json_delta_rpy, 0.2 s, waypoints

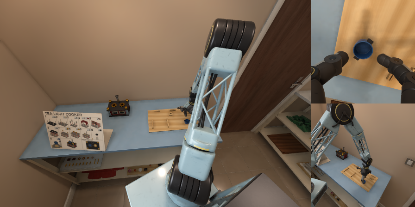R 445 -381 958, 0 0 -100, 99 -12 0, 53, tips 0 -39 176, 30 124 157, 0 37 178, -30 124 158. Base. Camera 12 165 1759, 63 -33 -70, -46 -89 0

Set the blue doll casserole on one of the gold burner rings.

{"arm": {"position": {"x": 0.8, "y": -1.1, "z": -34.0}, "thumb": {"thumb_x": 0.0, "thumb_y": -0.2, "thumb_z": 0.0}, "index": {"index_x": 0.0, "index_y": 0.1, "index_z": -0.1}, "middle": {"middle_x": 0.0, "middle_y": 0.1, "middle_z": -0.1}, "ring": {"ring_x": 0.0, "ring_y": 0.7, "ring_z": -0.3}}, "base": {"forward": 0.2, "left": 0.0, "turn_left": 0.0}}
